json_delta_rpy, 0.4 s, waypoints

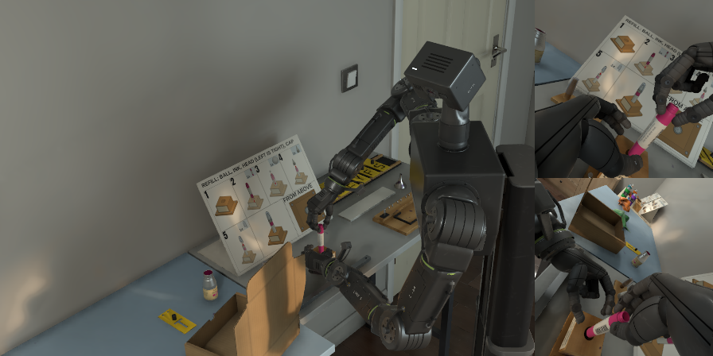R 358 -280 130, 3 -1 -100, 84 54 2, 10, tips 13 29 104, 20 51 105, 5 51 105, -8 36 47, -18 35 43. L 364 -253 69, -11 -95 -28, -99 12 0, 36, tips 12 -15 105, 20 -64 105, 5 -63 105, -8 -34 55, -18 -33 50. Base. Camera 313 1411 1245, 10 -87 -49, -100 -8 -6

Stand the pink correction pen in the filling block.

{"right": {"position": {"x": 0.0, "y": -0.5, "z": -26.0}, "rotation": {"roll": -0.3, "pitch": -0.1, "yaw": -0.1}, "grip": 0.00, "thumb": {"thumb_x": 0.2, "thumb_y": 14.9, "thumb_z": -5.0}, "index": {"index_x": -1.1, "index_y": -5.8, "index_z": -2.0}, "middle": {"middle_x": 0.0, "middle_y": -10.0, "middle_z": -5.0}, "ring": {"ring_x": -0.1, "ring_y": 0.1, "ring_z": -0.3}, "little": {"little_x": 0.5, "little_y": -0.8, "little_z": 0.6}}, "left": {"position": {"x": 0.1, "y": 0.0, "z": 0.0}, "thumb": {"thumb_x": -0.1, "thumb_y": -0.1, "thumb_z": 0.0}, "index": {"index_x": 0.0, "index_y": -0.1, "index_z": 0.0}, "middle": {"middle_x": 0.0, "middle_y": -0.2, "middle_z": 0.0}, "ring": {"ring_x": 0.0, "ring_y": -0.1, "ring_z": -0.1}, "little": {"little_x": 0.2, "little_y": 0.0, "little_z": 0.1}}}
